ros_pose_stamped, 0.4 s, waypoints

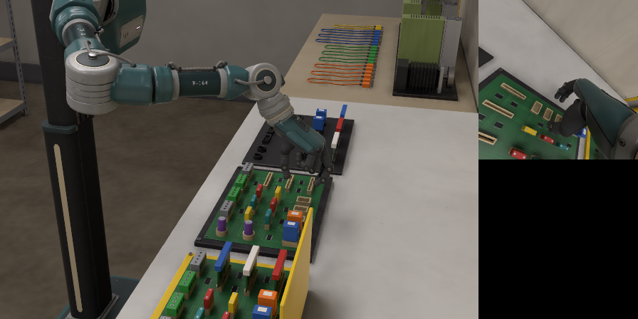R 614 -283 95, -6 -4 -100, 100 1 -6, 49, tips 15 14 124, 24 79 125, 7 78 125, -10 41 63, -22 40 56. Base. Camera 791 -1431 697, -24 87 -44, 96 26 0
pose: {position: {x: 0.6140, y: -0.2827, z: 0.0950}, orientation: {x: -0.704, y: -0.709, z: 0.032, w: 0.007}}
gripper: {position: 0.0493}
thumb: {thumb_x: 0.0146, thumb_y: 0.0143, thumb_z: 0.1242}
index: {index_x: 0.0235, index_y: 0.0789, index_z: 0.1252}
middle: {middle_x: 0.0068, middle_y: 0.0784, middle_z: 0.1250}
ring: {ring_x: -0.0098, ring_y: 0.0411, ring_z: 0.0626}
little: {little_x: -0.0220, little_y: 0.0400, little_z: 0.0555}
base: {forward: 0.0000, left: 0.0000, turn_left: 0.000}

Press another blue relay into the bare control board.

pose: {position: {x: 0.6045, y: -0.1363, z: 0.0938}, orientation: {x: -0.705, y: -0.709, z: 0.022, w: 0.005}}
thumb: {thumb_x: 0.0147, thumb_y: 0.0137, thumb_z: 0.1241}
index: {index_x: 0.0235, index_y: 0.0790, index_z: 0.1251}
middle: {middle_x: 0.0067, middle_y: 0.0781, middle_z: 0.1248}
ring: {ring_x: -0.0098, ring_y: 0.0400, ring_z: 0.0658}
little: {little_x: -0.0214, little_y: 0.0398, little_z: 0.0591}
